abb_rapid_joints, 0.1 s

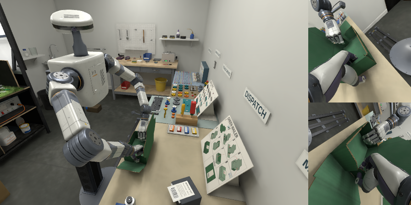R joints 66 43 -130 106 -24 -19 53, 392 -117 33, 41 0 -91, 0 100 0, 0, tips 17 36 106, 19 50 108, 6 46 61, -10 44 55, -22 42 51. L joints 36 46 -85 100 73 -33 -50, 351 101 21, 5 -2 -100, 4 100 -2, 36, tips 15 -21 125, 21 -73 126, 3 -72 125, -12 -73 121, -28 -75 109. Torso joints 883. Base. Camera 592 -765 812, -15 87 -47, 98 17 1
T_ROB_R: MoveAbsJ [66.0,42.7,-129.6,105.8,-24.2,-19.2,52.6], vmax, fine, tool0;
T_ROB_R: g_MoveTo 0.0;
T_ROB_R: Set_thumb [17.0,36.0,106.2];
T_ROB_R: Set_index [19.4,49.7,108.0];
T_ROB_R: Set_middle [6.4,46.2,60.9];
T_ROB_R: Set_ring [-10.5,43.5,55.3];
T_ROB_R: Set_little [-22.1,42.1,50.5];
T_ROB_L: MoveAbsJ [36.1,46.1,-85.0,100.3,73.2,-33.1,-49.9], vmax, fine, tool0;
T_ROB_L: g_MoveTo 36.1;
T_ROB_L: Set_thumb [14.7,-21.2,124.8];
T_ROB_L: Set_index [20.8,-72.6,125.5];
T_ROB_L: Set_middle [3.4,-71.9,125.2];
T_ROB_L: Set_ring [-12.3,-72.5,121.2];
T_ROB_L: Set_little [-27.7,-75.1,109.4];
Set_torso [882.7];
Set_base [0.0,0.0,0.0];

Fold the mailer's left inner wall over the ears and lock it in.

T_ROB_R: MoveAbsJ [65.6,42.5,-129.4,105.0,-24.3,-18.3,52.9], vmax, fine, tool0;
T_ROB_R: Set_thumb [20.1,58.9,89.2];
T_ROB_R: Set_index [24.7,30.2,89.8];
T_ROB_R: Set_middle [6.3,45.6,62.2];
T_ROB_R: Set_ring [-10.7,43.9,55.1];
T_ROB_R: Set_little [-21.4,41.3,51.2];
T_ROB_L: MoveAbsJ [36.7,47.1,-84.6,102.4,72.7,-34.2,-48.4], vmax, fine, tool0;
T_ROB_L: g_MoveTo 36.0;
T_ROB_L: Set_thumb [14.8,-21.3,124.8];
T_ROB_L: Set_index [20.9,-72.7,125.6];
T_ROB_L: Set_middle [4.4,-72.8,125.1];
T_ROB_L: Set_ring [-12.2,-71.9,121.2];
T_ROB_L: Set_little [-27.6,-75.3,109.4];
